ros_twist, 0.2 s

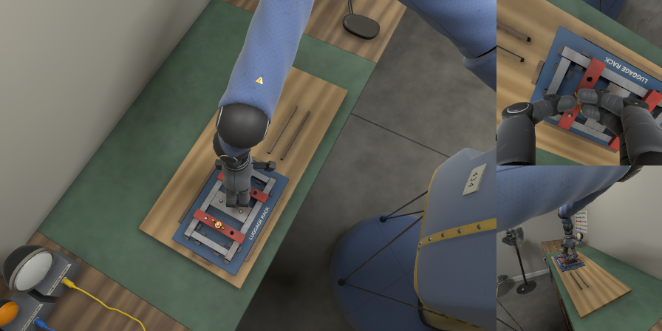R 632 41 55, 0 -1 -100, -21 98 -1, 5, tips 0 -17 159, 15 6 158, -15 15 162. Base. Camera 470 322 992, 16 -33 -93, -95 -32 -5

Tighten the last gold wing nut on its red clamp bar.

twist: {linear: {x: 0.000, y: 0.000, z: 0.000}, angular: {x: 0.00, y: 0.00, z: 0.00}}
gripper: {position: 0.009}
thumb: {thumb_x: 0.000, thumb_y: -0.024, thumb_z: 0.007}
index: {index_x: 0.000, index_y: 0.015, index_z: 0.002}
middle: {middle_x: 0.000, middle_y: 0.027, middle_z: 0.009}
cmd_vel: {linear: {x: 0.000, y: 0.000}, angular: {z: 0.00}}
